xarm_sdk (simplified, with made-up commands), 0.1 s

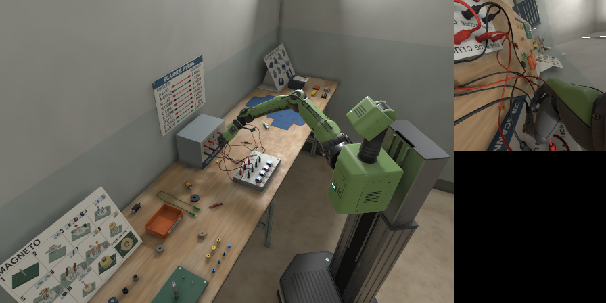R 533 -555 107, 56 -26 -79, 53 84 11, 1, tips 18 35 106, 19 56 108, 6 45 63, -10 44 56. Base. Camera 645 751 1059, -9 -79 -61, -99 12 -1
arm.set_servo_cartesian([533.0, -554.7, 107.2, 172.3, 37.6, 143.1])
arm.set_gripper_position(8)
arm.move_thumb(18.3, 34.9, 106.4)
arm.move_index(19.3, 56.5, 108.4)
arm.move_middle(6.2, 45.1, 62.7)
arm.move_ring(-10.4, 43.7, 55.8)
base.move(0.0, 0.0, 0.0)

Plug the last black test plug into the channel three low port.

arm.set_servo_cartesian([536.4, -557.9, 102.7, 170.1, 41.2, 139.7])
arm.set_gripper_position(0)
arm.move_thumb(19.8, 43.9, 101.5)
arm.move_index(20.5, 47.6, 103.3)
arm.move_middle(6.2, 45.1, 62.8)
arm.move_ring(-10.4, 43.7, 55.9)
base.move(-0.1, 0.0, 0.0)
